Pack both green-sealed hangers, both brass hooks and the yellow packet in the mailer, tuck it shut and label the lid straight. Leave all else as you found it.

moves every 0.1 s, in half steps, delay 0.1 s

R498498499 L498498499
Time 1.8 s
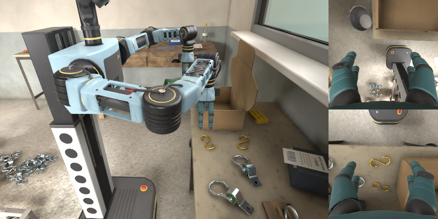C529 R538600413500600500507500600112t519434631i519566631m481566631r481434631e498555348 L529588497499600500493500400112t519566631i519434631m481434631r481566631e477543552

L497500497498500499500
L497502489493498502500
L495506474482494503500
R497500497 L493510452467486507500
L491510431451478511500
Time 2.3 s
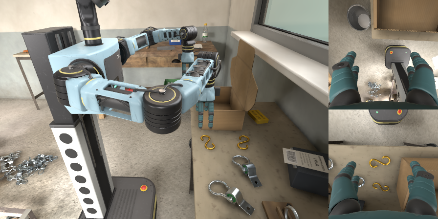C529 R538600413500600500507500600112t519434631i519566631m481566631r481434631e498555348 L529588496498600497494497400112t519566631i519434631m481434631r481566631e477544552

L492506412433468516500
L496492399419456521500e482532513
L508474392405442527500e475534516
Re501500502 L526450395395428534500e468538516
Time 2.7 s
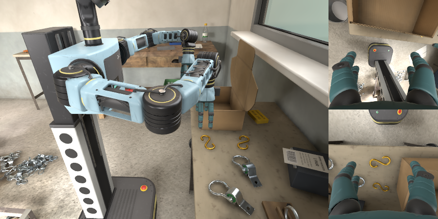C529 R537600413500600500507500600112t519434631i519566631m481566631r481434631e498555348 L528589483494594467510467406112t519566631i519434631m481434631r481566631e475547553

L554426413386410542500e460534518
L588406446379394551500e455532518
L624398496375376560500e449526519
L658406560374362568500e445522518
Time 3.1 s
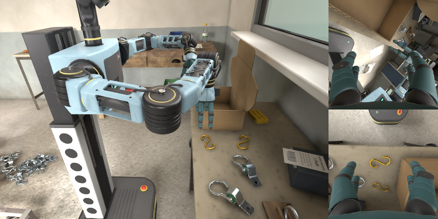C529 R537600413500600500507500600112t519434631i519566631m481566631r481434631e498555348 L534580467503560420553431451112t519566631i519434631m481434631r481566631e470552556

L683428631374350578500e445512518
L695454693374342585500e455508512
L690482731368342589500
L668514743366348591500
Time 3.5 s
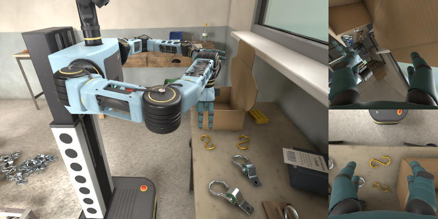C529 R537600413500600500507500600112t519434631i519566631m481566631r481434631e498555348 L562565480556513418578459547112t519566631i519434631m481434631r481566631e462554559

L630556737365358595500e509544492
L584602722363368600500e516552488
L532636701363378609500e512554487
L483650676362388610500e508550488
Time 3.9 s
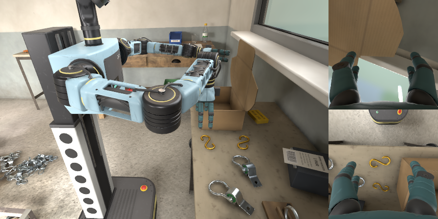C529 R537600413500600500507500600112t519434631i519566631m481566631r481434631e498555348 L587570518596513473519541589112t519566631i519434631m481434631r481566631e462559558

R498498499 L440642643365402609500e501542490
L409616601366416605500e496534493
L390582556368432598500e495526495
L383546517373450588500e495522496
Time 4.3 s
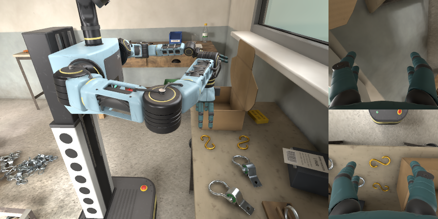C529 R537600413500600500507500600112t519434631i519566631m481566631r481434631e498555348 L582593544581559499444577530112t519566631i519434631m481434631r481566631e462565557

L383512487380466578500e495520496
L388482470387482568500e495518496
L396458464397492556500e495516496
L406442465408502545500e497514497
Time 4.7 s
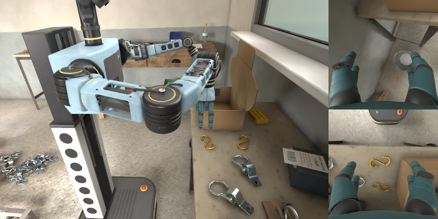C529 R537600413500600500507500600112t519434631i519566631m481566631r481434631e498555348 L565598545552579468415544471112t519566631i519434631m481434631r481566631e460568557

L419436471424506532500e497512497
L431438478439510524500
L444448484452510515500
L460462488466508511500
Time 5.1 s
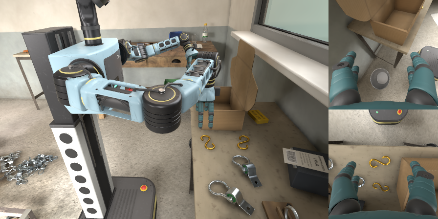C529 R538600413500600500507500600112t519434631i519566631m481566631r481434631e498555348 L552590540537566435409510459112t519566631i519434631m481434631r481566631e459569557

L475476493
hold
hold
hold
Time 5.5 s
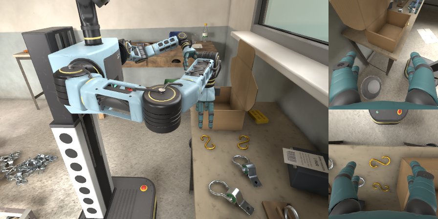C529 R538600413500600500507500600112t519434631i519566631m481566631r481434631e498555348 L547585539532558425408500462112t519566631i519434631m481434631r481566631e458570556

hold
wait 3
L495496496
hold
hold
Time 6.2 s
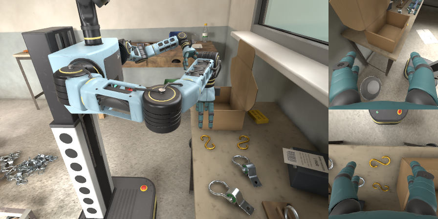C529 R538600413500600500507500600112t519434631i519566631m481566631r481434631e498555348 L547585538531557424408500462112t519566631i519434631m481434631r481566631e458570556

L495498496
hold
hold
hold
